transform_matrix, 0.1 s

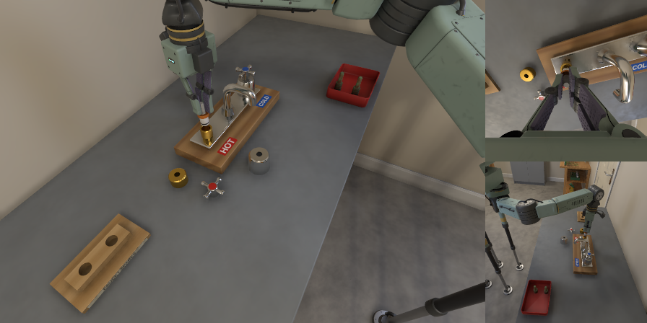R 801 -17 894, 0 0 -100, -15 -99 0, 9. Base. Camera 445 286 1243, 40 -50 -77, -80 -60 -3
matrix: 0.989 -0.150 0.001 0.801 -0.151 -0.989 0.004 -0.017 0.001 -0.004 -1.000 0.894; gripper: 0.009
base: 0.000 0.000 0.000

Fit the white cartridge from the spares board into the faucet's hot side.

matrix: 0.989 -0.151 0.001 0.801 -0.151 -0.989 0.004 -0.017 0.000 -0.004 -1.000 0.884; gripper: 0.000
